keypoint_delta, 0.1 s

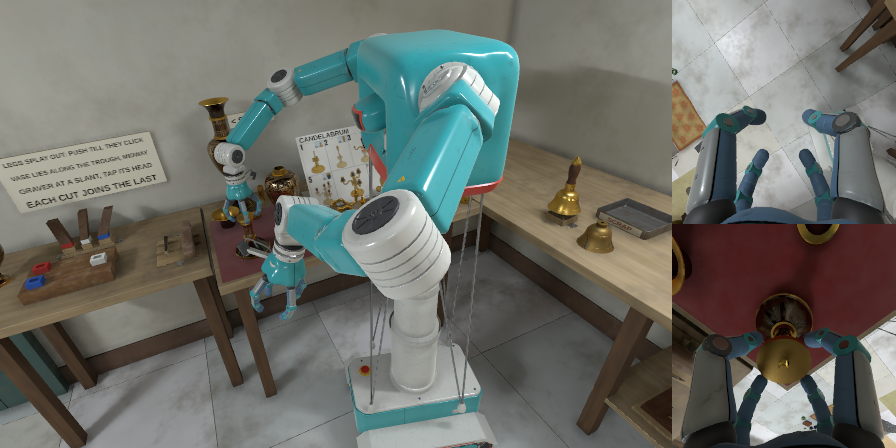R -355 599 1053, 0 100 0, 38 0 -93, 62, tips 0 -38 122, 38 0 122, 0 37 122, -37 0 122. L -170 531 562, -34 94 -3, -52 -16 84, 56, tips 0 35 123, 34 0 123, 0 -34 123, -34 0 123. Base. Camera 735, -5 53 85, 100 9 0

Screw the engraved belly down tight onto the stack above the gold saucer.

R499491501498499507504499493t500497500i503500500m500504500r496500500 L500500500498499504503501496t500500500i500500500m500500500r500500500 B500500500
